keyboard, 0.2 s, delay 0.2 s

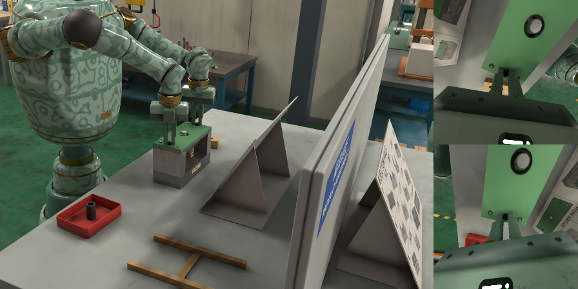R -117 535 1206, 0 100 -1, 100 0 6, 12. L -40 534 1378, 0 100 0, -99 0 15, 12. Base. Camera 687, 2 41 91, 100 -5 0

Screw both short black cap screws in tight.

R> w1 z15 L> z18
